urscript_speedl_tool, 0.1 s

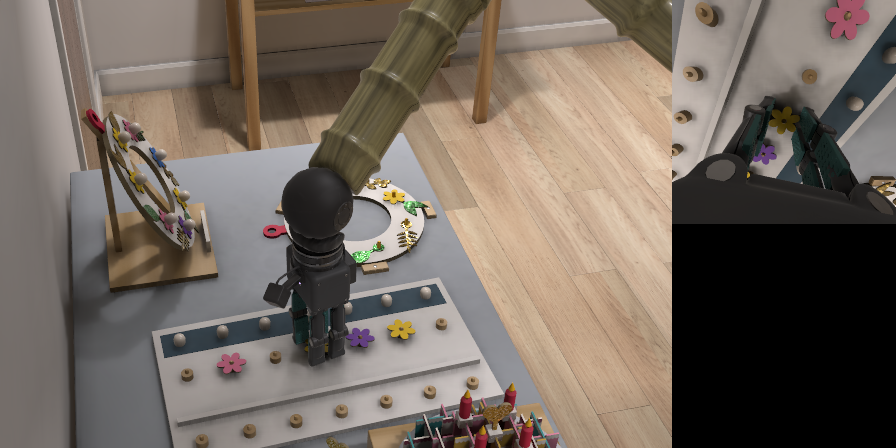R -16 929 928, 0 100 0, -47 0 88, 35. Camera 961, 1 62 79, 100 -1 0

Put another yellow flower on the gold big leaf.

speedl(in_tool([-0.009, -0.001, -0.027, 0.00, 0.00, 0.00]), a=5)
rq_move(187)
